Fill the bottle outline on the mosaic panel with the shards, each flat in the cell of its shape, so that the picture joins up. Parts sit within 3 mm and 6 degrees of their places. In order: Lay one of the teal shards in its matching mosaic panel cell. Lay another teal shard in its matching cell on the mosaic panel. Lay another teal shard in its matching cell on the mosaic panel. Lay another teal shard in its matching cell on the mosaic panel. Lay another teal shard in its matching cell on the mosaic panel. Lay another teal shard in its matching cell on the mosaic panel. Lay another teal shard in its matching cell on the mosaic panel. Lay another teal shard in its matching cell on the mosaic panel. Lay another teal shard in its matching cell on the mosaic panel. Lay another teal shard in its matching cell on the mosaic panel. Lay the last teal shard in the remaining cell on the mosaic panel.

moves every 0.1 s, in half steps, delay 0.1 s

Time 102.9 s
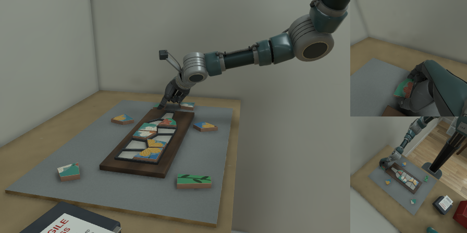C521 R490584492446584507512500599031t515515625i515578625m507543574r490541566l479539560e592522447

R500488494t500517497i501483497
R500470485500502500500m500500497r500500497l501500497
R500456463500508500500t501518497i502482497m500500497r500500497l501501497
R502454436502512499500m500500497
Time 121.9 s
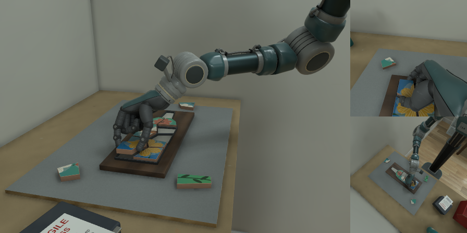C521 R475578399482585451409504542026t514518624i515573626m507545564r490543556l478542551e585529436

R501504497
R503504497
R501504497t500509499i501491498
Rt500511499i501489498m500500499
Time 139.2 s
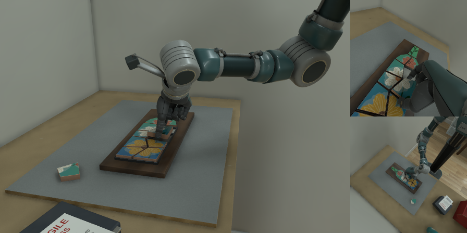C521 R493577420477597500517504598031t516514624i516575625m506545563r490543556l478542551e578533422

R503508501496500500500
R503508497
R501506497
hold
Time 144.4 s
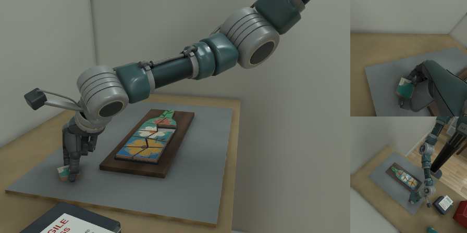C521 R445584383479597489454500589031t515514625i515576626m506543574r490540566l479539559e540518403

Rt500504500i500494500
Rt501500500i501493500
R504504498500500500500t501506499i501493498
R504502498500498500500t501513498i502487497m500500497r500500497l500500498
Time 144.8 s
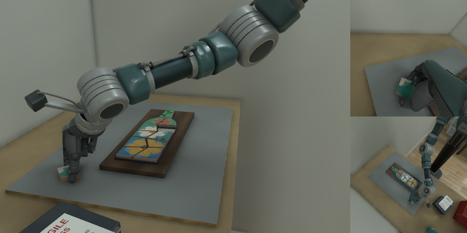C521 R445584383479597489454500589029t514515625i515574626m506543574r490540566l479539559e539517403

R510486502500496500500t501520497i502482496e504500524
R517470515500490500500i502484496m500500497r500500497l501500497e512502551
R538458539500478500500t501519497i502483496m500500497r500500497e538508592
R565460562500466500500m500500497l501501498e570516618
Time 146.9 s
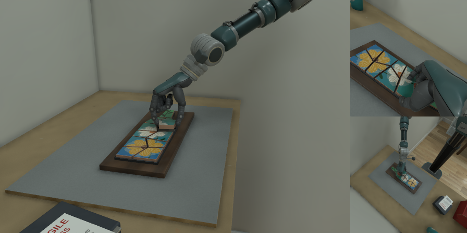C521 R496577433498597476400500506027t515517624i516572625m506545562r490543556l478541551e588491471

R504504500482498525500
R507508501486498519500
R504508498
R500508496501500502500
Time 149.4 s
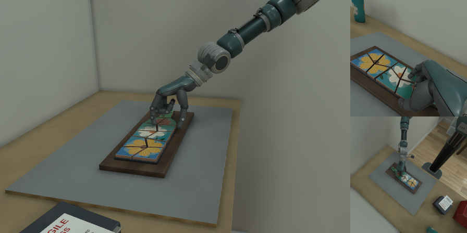C521 R496576433487594468401488506035t515512625i515582625m506543574r490541565l478540558e592492472

R516454507497506499500r500499501l501500501
R537438515493516499500
R558432526488524498500l501499501
R576442533487530499500e577432518
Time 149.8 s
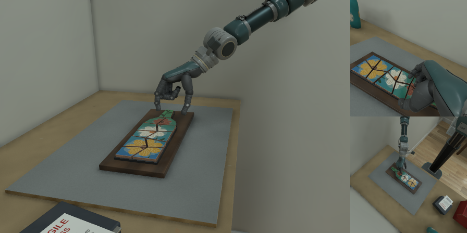C521 R503564436484592465402490517035t515512625i515582625m506543574r490540566l479539559e603484475

R581454538487534499500e567420516
R572466533487532499500e554424510
R563478528487528501500e539434506
R558484526489526500500
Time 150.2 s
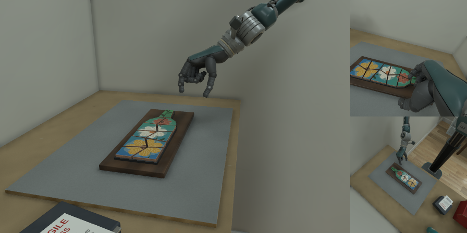C521 R516557443477590462408492537035t515512625i515582625m506543574r490540566l479539560e613472477

R548488521489522500500
R535490516492516501500
R520496507
R506498500498504501500
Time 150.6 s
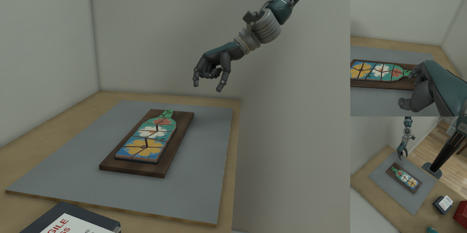C521 R525554448471587460414494550035t515512625i515582625m506543574r490540566l479539560e616460478

hold
hold
hold
hold
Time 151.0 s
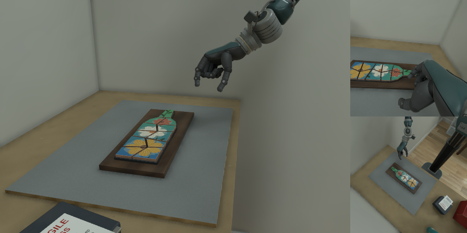C521 R525555448470587460414494551035t515512625i515582625m506543574r490540566l479539560e616459478

hold
hold
hold
hold
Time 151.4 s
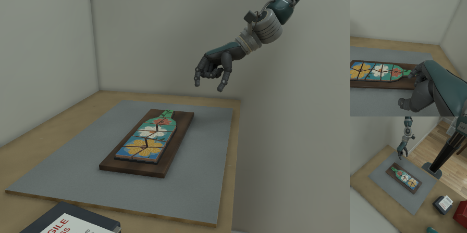C521 R525555448470587460414494551035t515512625i515582625m506543574r490540566l479539560e616459478

hold
hold
hold
hold
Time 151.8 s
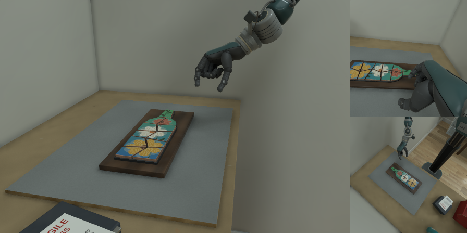C521 R525555448470587460414494551035t515512625i515582625m506543574r490540566l479539560e616459478

done
